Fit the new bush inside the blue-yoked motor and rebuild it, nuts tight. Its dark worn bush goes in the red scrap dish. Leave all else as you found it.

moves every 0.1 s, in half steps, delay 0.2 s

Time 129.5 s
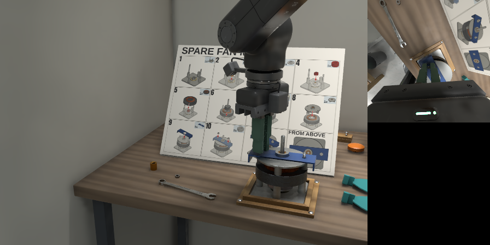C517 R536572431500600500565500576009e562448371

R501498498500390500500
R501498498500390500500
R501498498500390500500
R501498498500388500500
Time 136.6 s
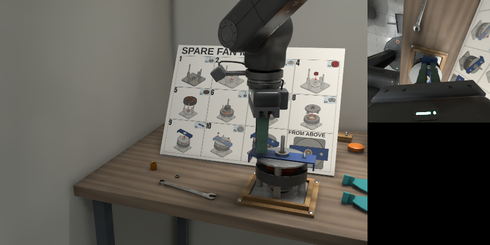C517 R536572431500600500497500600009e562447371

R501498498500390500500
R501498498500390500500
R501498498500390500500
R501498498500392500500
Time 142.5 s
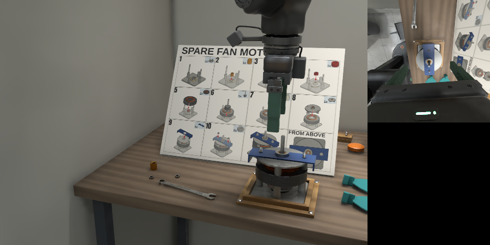C517 R543556428499600500533500594110e572444359

R502558501
R503548500
R501526498501500498500
hold
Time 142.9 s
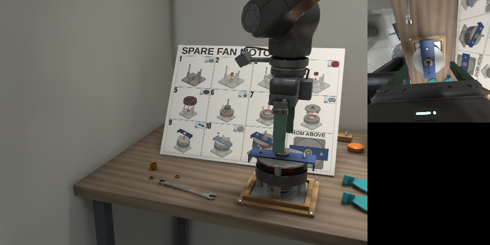C517 R546567427499600500538500593110e570445363

hold
hold
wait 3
R500518500
R500534500
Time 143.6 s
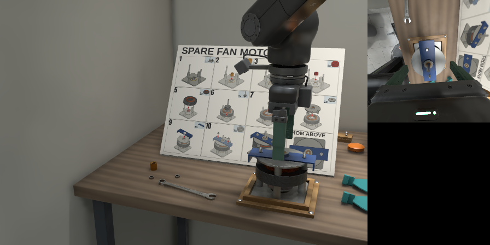C517 R546569427500600500538500593110e568445365

R500534500
R501522498
R501510498
R501502498
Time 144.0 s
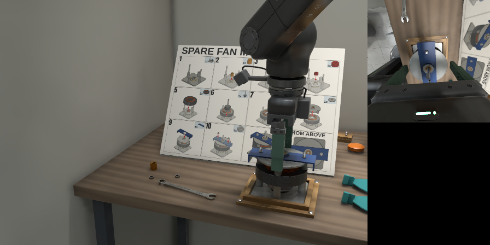C517 R546576427500600500538500593110e565446369

hold
R501500498500500500460
R501500498500500500460
R503498500500500500460
R503498500500500500460
R500498500500500500490
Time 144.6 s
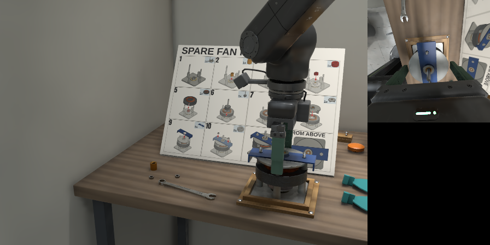C517 R546576427500600500538500593110e565447370

R500498500500500500490
R501498498500500500490
hold
hold
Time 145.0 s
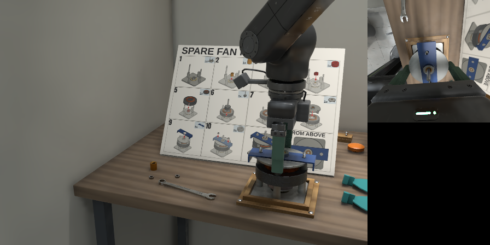C517 R546576427500600500538500593099e564447370

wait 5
R503476500
R501452498
R501440498
R501438498
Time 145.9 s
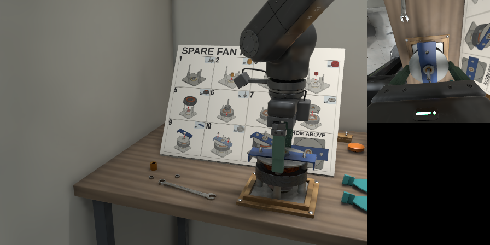C517 R546575427500600500538500593099e565446369

R500434500
R498438503
R482460514
R462484526
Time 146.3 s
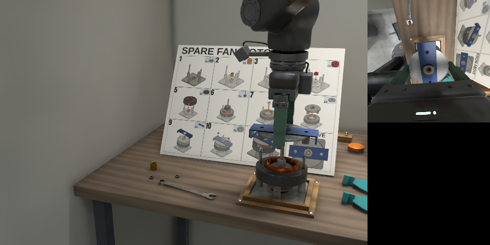C517 R546563427500600500538500593099e572444360

R439506541
R425522553
R419532558
R420538557
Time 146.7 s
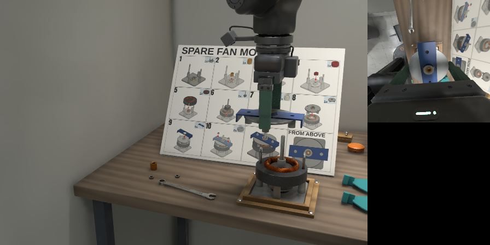C517 R538557432501600500538500593099e568445363

R426550552
R438564543
R462582526
R481594511
